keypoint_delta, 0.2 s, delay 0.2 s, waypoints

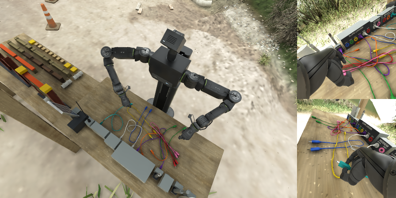R -64 1125 620, 33 94 10, 29 0 -96, 3, tips 15 27 90, 15 48 93, 5 38 52, -9 35 47, -18 35 43. L 332 1011 325, -20 97 16, 63 0 78, 16, tips 14 -20 90, 14 -59 91, 5 -36 62, -9 -34 56, -18 -33 50. Base. Camera 1182, 8 85 52, 100 -9 0

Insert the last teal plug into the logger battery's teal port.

R466474500511498484497500491t502522485i506475479m500500500r500499501l500499501 L500500500503500504497500497t500500500i500500500m500500500r500500499l501500499 B500501500
